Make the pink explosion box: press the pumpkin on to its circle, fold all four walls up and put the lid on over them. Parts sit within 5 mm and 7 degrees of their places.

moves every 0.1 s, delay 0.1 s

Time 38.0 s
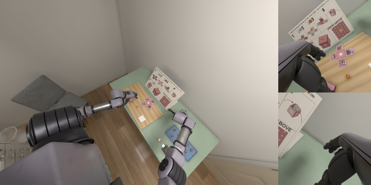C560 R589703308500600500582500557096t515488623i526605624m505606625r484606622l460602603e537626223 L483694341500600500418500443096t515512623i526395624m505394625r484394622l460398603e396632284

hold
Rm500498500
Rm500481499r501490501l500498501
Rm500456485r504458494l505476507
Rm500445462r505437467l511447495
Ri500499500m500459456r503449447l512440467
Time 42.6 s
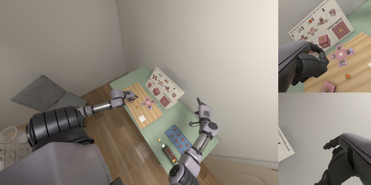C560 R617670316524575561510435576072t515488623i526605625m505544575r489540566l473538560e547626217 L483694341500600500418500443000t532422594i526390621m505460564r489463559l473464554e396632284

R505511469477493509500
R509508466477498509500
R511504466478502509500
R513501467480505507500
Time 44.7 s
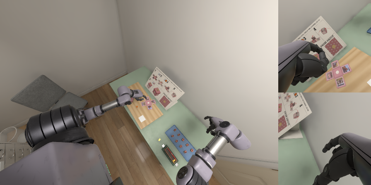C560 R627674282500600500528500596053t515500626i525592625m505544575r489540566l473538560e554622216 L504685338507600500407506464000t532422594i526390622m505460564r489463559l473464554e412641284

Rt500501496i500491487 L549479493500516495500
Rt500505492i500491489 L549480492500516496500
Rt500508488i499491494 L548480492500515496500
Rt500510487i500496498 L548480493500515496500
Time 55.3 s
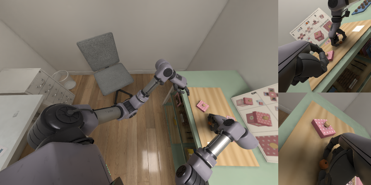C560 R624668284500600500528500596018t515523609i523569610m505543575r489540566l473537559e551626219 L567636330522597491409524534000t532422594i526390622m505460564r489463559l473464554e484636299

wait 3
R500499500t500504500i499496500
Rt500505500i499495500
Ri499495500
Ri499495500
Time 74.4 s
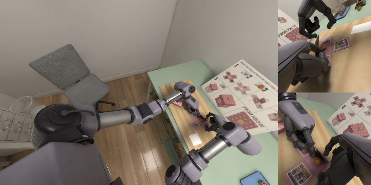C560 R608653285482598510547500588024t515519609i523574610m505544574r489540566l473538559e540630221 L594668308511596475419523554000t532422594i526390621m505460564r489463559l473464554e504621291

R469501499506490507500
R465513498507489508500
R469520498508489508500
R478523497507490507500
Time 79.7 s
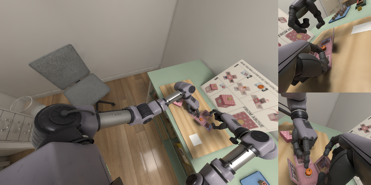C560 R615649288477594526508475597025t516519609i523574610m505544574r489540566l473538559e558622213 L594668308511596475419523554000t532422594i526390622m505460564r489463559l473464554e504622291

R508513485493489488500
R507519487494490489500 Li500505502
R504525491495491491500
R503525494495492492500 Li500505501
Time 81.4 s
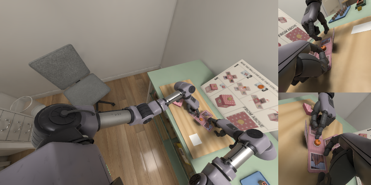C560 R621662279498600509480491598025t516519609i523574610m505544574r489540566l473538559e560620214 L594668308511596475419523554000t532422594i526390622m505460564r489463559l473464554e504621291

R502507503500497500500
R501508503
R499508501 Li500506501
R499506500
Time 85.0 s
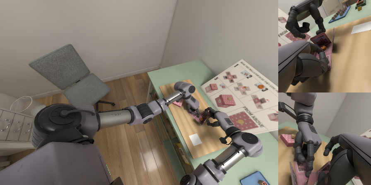C560 R610652295481589542503458591024t515519608i523574610m505544574r489540566l473538559e553627212 L594668308511596475419523554000t532422594i526390621m505460564r489463559l473464554e504622291

R506483490500501501500t500493504i500506503
R507486489499504504500t500490509i501509508
R506493490499508507500t500489512i500508511
R504497492498511509500t500489512i500508512
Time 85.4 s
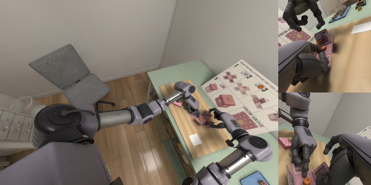C560 R613646291479588542508459591037t515511615i524582616m505544574r489540566l473538559e554627210 L594668308511596475419523554000t532422594i526390621m505460564r489463559l473464554e504622291

R504499492497512511500t500491507i501509507 Li500505501
R505500492497513511500t500491503i501511503
R506500491498513511500t500490501i501512501
R505502490498513512500t500489500i501511500
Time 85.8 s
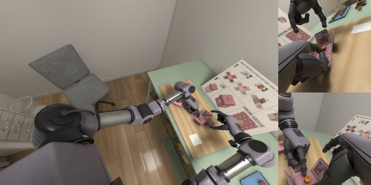C560 R615645288473586543532466588056t515498624i525595625m505544574r489540566l473538559e553630208 L594668308511596475419523554000t532422594i526390621m505460564r489463559l473464554e504622291

R505503490497513511500t501492499i501507499 Li500506502
R505503490497513511500t500495499 Li499507502
R505503491497513511500
R504504492497513511500 Li500506503
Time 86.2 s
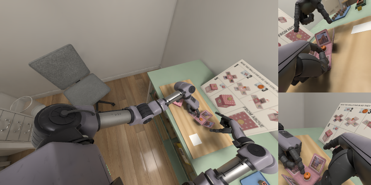C560 R617646284467582546554476581071t515488623i526604625m505544574r489540566l473538559e552632205 L594668308511596475419523554000t532422594i526390621m505460564r489463559l473464554e504621291

R504505493497513511500
R503506493497513511500
R502507494497513511500
R502512495498510509500
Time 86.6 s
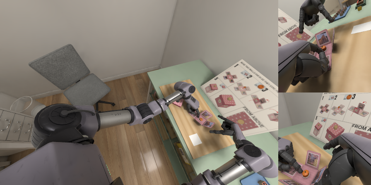C560 R619648281463578550572491569072t515488623i526605625m505544574r489540566l473538559e550634204 L594668308511596475419523554000t532422594i526390622m505460564r489463559l473464554e504621291

R501517496499507506500
R500520497499506505500
R498521501499505505500
R495519505498505504500
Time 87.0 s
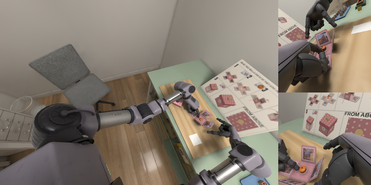C560 R619656280461575553580500560072t515488623i526605625m505544574r489540566l473538559e548636203 L594668308511596475419523554000t532422594i526390622m505460564r489463559l473464554e504621291

R493515507499504503500 Li500505501
R491509510
R490503512
R491500511
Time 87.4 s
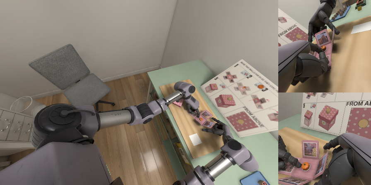C560 R616661284460574554582503557072t515488623i526605625m505544574r489540566l473538559e545637205 L594668308511596475419523554000t532422594i526390621m505460564r489463559l473464554e504621291

R492501509 Li500506502
R493501508
R493500508
R492500508
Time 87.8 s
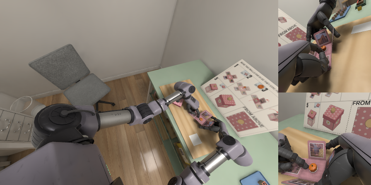C560 R613661288460574554582503557072t515488623i526605625m505544574r489540566l473538559e542637209 L594668308511596475419523554000t532422594i526390621m505460564r489463559l473464554e504621291

R492501508
R492501509
R493500508
R496500505 Li500506503
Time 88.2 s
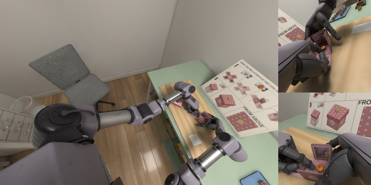C560 R610661292460574554582503557072t515487623i526605625m505544574r489540566l473538559e539637212 L594668308511596475419523554000t532422594i526390621m505460564r489463559l473464554e504621291

hold
R499502500 Li500505502
R500503498m500499500
hold
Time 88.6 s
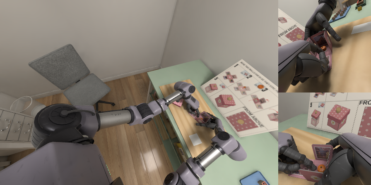C560 R610661292460574554583503556072t515487623i526605625m505544574r489540566l473538559e538636212 L594668308511596475419523554000t532422594i526391622m505460564r489463559l473464554e504622291

hold
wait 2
Rt501505502i500497501
Rt500509502i499493501
Rt500511501i499490501m500501500
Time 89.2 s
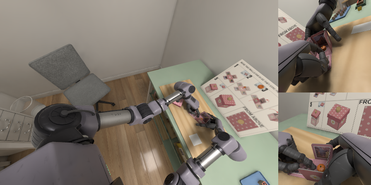C560 R610661292460574554582503557070t515489623i526604625m505543574r489540566l473538559e539637212 L594668308511596475419523554000t532422594i526390621m505460564r489463559l473464554e504622291

Rt500511500i499490500 Li500505502
Rt500510496i499491498
Rt500510491i499490493
Rt500510487i499490488
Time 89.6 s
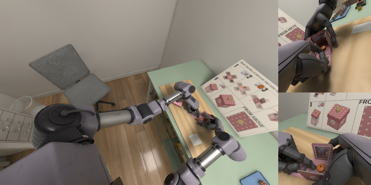C560 R610661292460574554582503557049t515503624i524591626m505544574r489540566l473538559e539637212 L594668308511596475419523554000t532422594i526390622m505460564r489463559l473464554e504622291

Rt500504493i500496493 Li500505501
Rt500502498i500501501
Rt500502503i500498503m500500499r500500499
Rt500507502i499493501m500500497r500500497l500500498
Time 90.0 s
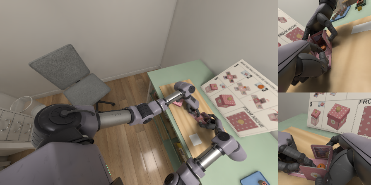C560 R610661292460574554582503557038t515511614i524583617m505544574r489540566l473538559e539637212 L594668308511596475419523554000t532422594i526390621m505460564r489463559l473464554e504621291

Rt500509501i499490499
Rt501509500m500500497r500500497l500500497
Rt501509498i500492498m500500497r500500497
Rm500500497r500500497l500500498 Li500506502
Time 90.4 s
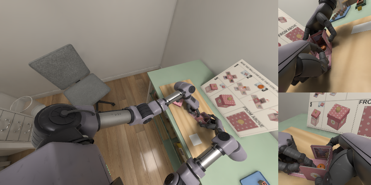C560 R610661291460574554582503557035t515512616i524581619m505544570r489540563l473538556e539637212 L594668308511596475419523554000t532422594i526390621m505460564r489463559l473464554e504621291

Rm500500497r500500497l500500498
Rt501509499m500500497r500500497l500500498
Rm500500497l500501498 L497497500498500499500i500506503
Rm500500497r500501497l500501498 L495485503494500494500
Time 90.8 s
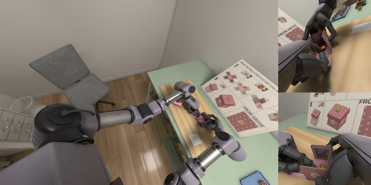C560 R610661292460574554582503557035t515512615i524580618m505544566r489540559l473538554e539637212 L594668308511596474419524553000t532422594i526391621m505460564r489463559l473464554e504621291

L491478510491500490500
Rm500501498l500501498 L488481517490500488500i500497499
R500496501m500501498r500501499 L484487521489500488500i501495498
R499489500 L482491523488499488500
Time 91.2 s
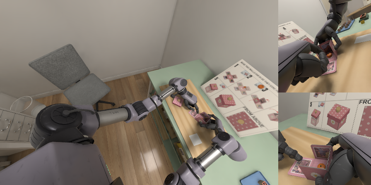C560 R610661292460574554582503557035t515512616i524581618m505545564r488541556l472539552e539637212 L590660313525589462424543549000t532422594i526394623m505460564r489463559l473464554e498626296

R500479500 L483493524488499487500i500497499
R500469500 L484493522489500488500
R500463500 L490495515492500492500
R500461500 L497498505496500496500
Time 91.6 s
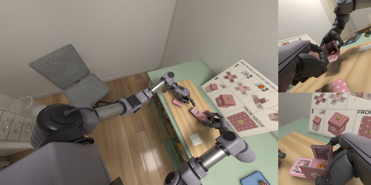C560 R610650292460574554582503556036t515512616i524581618m505545562r488542556l472539551e540635213 L583656322540576449433562540000t532422594i526390622m505460564r489463559l473464554e489627307

R501465500499500500500 L502500497
R501476500 L505500494
R500486500 L507500491
L510499487
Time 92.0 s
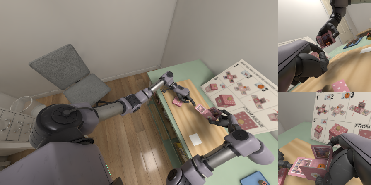C560 R610637292461575553583504556036t515512616i524581618m505545562r488542556l472539551e542632217 L585656321542574447434565539000t532422594i526390622m505460564r489463559l473464554e488627308

R500502500 L510498486501500501500
R500506499 L506496492502499501500
R500512500 L502498497502499501500
R500519500 L500502498
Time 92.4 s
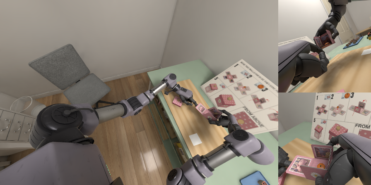C560 R610638291460575553583504556036t515512616i524581618m505545562r488542556l472539551e542632217 L588654317541575449433563539000t532422594i526390622m505460564r489463559l473464554e490628304

R500524500 L500505498503499503500i500499499
R500525500 L501505498507499506500
R500526500 L502505498510499508500i500499499
R500528500 L503506497511499509500
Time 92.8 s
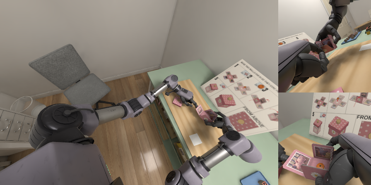C560 R610649292460575553582504556036t515512616i524581618m505545562r488542556l472539551e540634215 L588657316537581455429556543000t532422594i526390621m505460564r489463559l473464554e491629302

R500526500 L504507495510500508500
R499523500 L505507493510501506500
R500517500 L507504493509502505500
R500511500 L508500493508502504500
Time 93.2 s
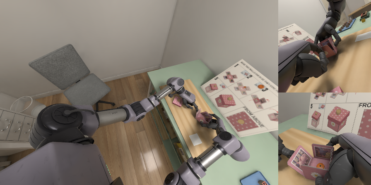C560 R610659292460575553582504557036t515512616i524581618m505545562r488542556l472539551e539636213 L589660314527591468424541551000t532422594i526390621m505460564r489463559l473464554e495628296

R500506500 L508497493507502503500
L507496493505502502500
R500502500 L506496493503501501500i500499500
L505498493502501500500
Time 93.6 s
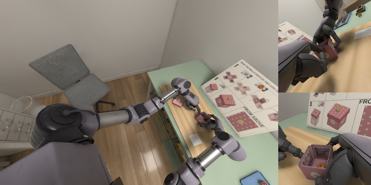C560 R610661292460575553582504556036t515512615i524581618m505545562r488542556l472539551e539637212 L592659311523594476424533556000t532422594i526390621m505460564r489463559l473464554e500626292

L504499494502501500500
L504501493
R499501500 L504501494i501494498
Li501494498
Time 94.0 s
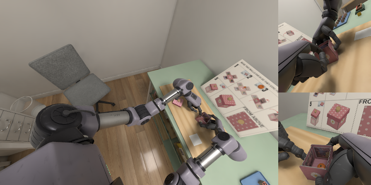C560 R610662291460575553583504556036t515512615i524581618m505545562r488542556l472539551e539637212 L594659309523595478424532557000t532422594i526393622m505460564r489463559l473464554e501625290

L497497503i501494498
L491491510
L488487515i500499500
L486484518i500502501
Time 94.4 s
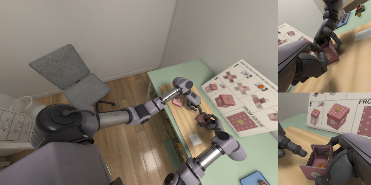C560 R610661292460575553583504556036t515512615i524581618m505545562r488542556l472539551e539636212 L592656312523595478424532557000t532422594i527387620m505460564r489463559l473464554e501625291

L487483516i500503501
L489484514
L493488509
L497495504
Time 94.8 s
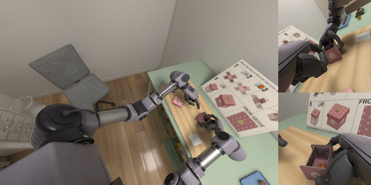C560 R610661292460575553583504556036t515512615i524581618m505545562r488542556l472539551e539637212 L587649319523595478424531557000t532422594i526390621m505460564r489463559l473464554e498626296

hold
hold
Lt500501502
Lt499515515i500501501m500502512
Lt494544530i500503502m500490539r500499502l500500501
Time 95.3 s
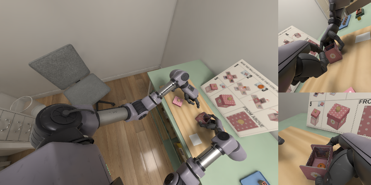C560 R610662292460575553583504556036t515512615i524581618m505545562r488542556l472539551e539637212 L587648319523595478424532557000t532423596i526390621m505460565r489463559l473464554e498625297

Lt488570528i500504502m500459556r500499504l500499503
Lt486566515i500504502m500436545r500498506l500499504
Lt488549500m500445521r500498505l500499504
Lt493526496m500470503
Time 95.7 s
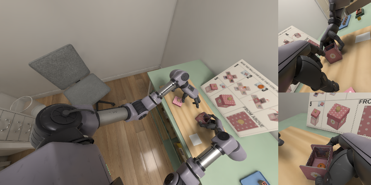C560 R610662292460575553583504556036t515512615i524581618m505545562r488542556l472539551e539637212 L587648319523595478424532557076t520494627i526393624m505412625r489461564l473463558e498625297

Lm500489499
hold
hold
L496500502501498502500t500496501i499506501m500505500
